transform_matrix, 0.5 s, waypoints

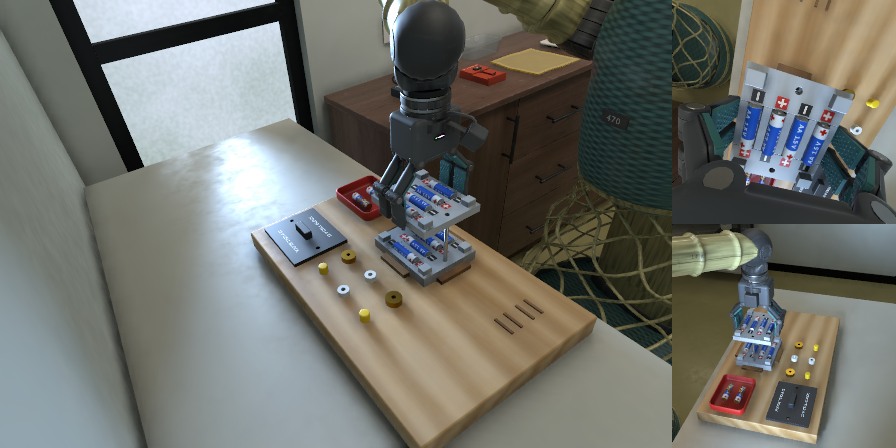R 709 122 132, 0 0 -100, 98 19 0, 104. Camera 982 591 504, -22 -77 -60, -93 35 -11
matrix: -0.190 0.982 0.004 0.709 0.982 0.190 -0.001 0.122 -0.002 0.003 -1.000 0.132; gripper: 0.104

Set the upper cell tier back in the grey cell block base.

matrix: -0.188 0.982 0.003 0.710 0.982 0.188 -0.003 0.123 -0.003 0.003 -1.000 0.123; gripper: 0.096
